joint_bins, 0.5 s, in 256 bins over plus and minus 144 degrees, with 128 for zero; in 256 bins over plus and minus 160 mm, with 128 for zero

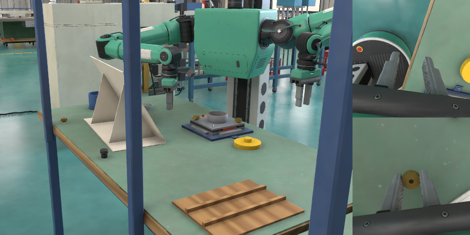R joints 78 33 -90 122 -102 90 -26, 437 -80 844, 1 0 -100, 90 43 1, 25. L joints 16 111 -28 135 98 -68 -71, 341 437 919, -1 -2 -100, 96 -29 0, 35. Torso joints 570. Base. Camera 1731 880 1262, -78 -56 -28, -58 81 1

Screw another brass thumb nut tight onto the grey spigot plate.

132 115 128 118 132 128 90 1 128 128 128 128 128 128 128 81 128 128 128 128
